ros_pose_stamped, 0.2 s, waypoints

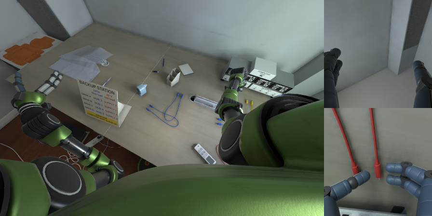R 522 -713 766, 7 -2 -100, 37 93 0, 25, tips 0 -21 130, 12 20 130, -12 20 130. L 539 432 1191, 99 -10 13, 9 99 11, 126, tips 0 75 146, 12 -74 147, -12 -74 147. Base. Head -12 62. Camera 96 -15 1534, 46 -10 -88, -21 -98 0
right_pose: {position: {x: 0.5225, y: -0.7131, z: 0.7660}, orientation: {x: 0.189, y: 0.981, z: -0.005, w: 0.037}}
right_gripper: {position: 0.0247}
right_thumb: {thumb_x: 0.0000, thumb_y: -0.0215, thumb_z: 0.1296}
right_index: {index_x: 0.0115, index_y: 0.0204, index_z: 0.1304}
right_middle: {middle_x: -0.0115, middle_y: 0.0204, middle_z: 0.1304}
left_pose: {position: {x: 0.5394, y: 0.4316, z: 1.1914}, orientation: {x: 0.071, y: 0.654, z: 0.005, w: 0.753}}
left_gripper: {position: 0.1261}
left_thumb: {thumb_x: 0.0000, thumb_y: 0.0749, thumb_z: 0.1458}
left_index: {index_x: 0.0115, index_y: -0.0741, index_z: 0.1466}
left_middle: {middle_x: -0.0115, middle_y: -0.0741, middle_z: 0.1466}
base: {forward: 0.0000, left: 0.0000, turn_left: 0.000}
head: {pan: -0.211, tilt: 1.081}

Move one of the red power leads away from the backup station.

right_pose: {position: {x: 0.5222, y: -0.7126, z: 0.7553}, orientation: {x: 0.184, y: 0.982, z: -0.006, w: 0.038}}
right_thumb: {thumb_x: 0.0000, thumb_y: -0.0215, thumb_z: 0.1297}
right_index: {index_x: 0.0115, index_y: 0.0204, index_z: 0.1305}
right_middle: {middle_x: -0.0115, middle_y: 0.0204, middle_z: 0.1305}
left_pose: {position: {x: 0.5396, y: 0.4325, z: 1.1912}, orientation: {x: 0.071, y: 0.654, z: 0.004, w: 0.753}}
left_thumb: {thumb_x: 0.0000, thumb_y: 0.0753, thumb_z: 0.1450}
left_middle: {middle_x: -0.0115, middle_y: -0.0735, middle_z: 0.1465}
head: {pan: -0.214, tilt: 1.080}
